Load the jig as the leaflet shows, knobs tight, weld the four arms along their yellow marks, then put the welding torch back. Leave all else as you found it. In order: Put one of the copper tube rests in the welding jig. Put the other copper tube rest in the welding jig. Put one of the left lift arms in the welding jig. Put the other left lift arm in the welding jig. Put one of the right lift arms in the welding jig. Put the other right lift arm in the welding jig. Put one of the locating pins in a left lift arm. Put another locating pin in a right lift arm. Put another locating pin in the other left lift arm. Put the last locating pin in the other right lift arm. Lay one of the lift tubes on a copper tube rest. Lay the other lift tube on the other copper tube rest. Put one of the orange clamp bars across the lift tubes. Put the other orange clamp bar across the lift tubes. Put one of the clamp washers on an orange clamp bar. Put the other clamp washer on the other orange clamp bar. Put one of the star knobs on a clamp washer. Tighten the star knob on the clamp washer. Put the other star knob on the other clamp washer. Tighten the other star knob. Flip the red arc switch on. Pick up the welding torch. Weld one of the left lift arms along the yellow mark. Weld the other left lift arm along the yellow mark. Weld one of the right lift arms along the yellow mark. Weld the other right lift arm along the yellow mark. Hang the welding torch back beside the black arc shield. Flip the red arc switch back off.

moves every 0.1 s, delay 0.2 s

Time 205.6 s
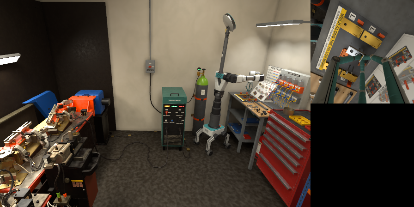C521 R892717961499600500600501499000t500492699i504503699m495503698e872640875

R509533531
R504520516
hold
hold
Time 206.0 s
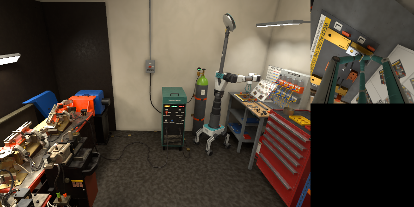C521 R896728973500600499600500499000t500492699i504503699m495503698e870646888

hold
hold
R499503500500499501500
R499507500500498502500
R499512500
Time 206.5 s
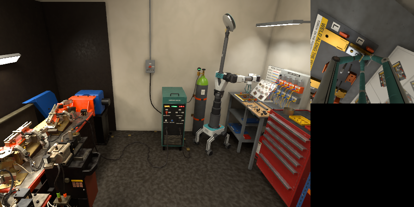C521 R896728973500600500600500499000t500492699i504503699m495503698e870647888

R499513501
R498510500
hold
hold
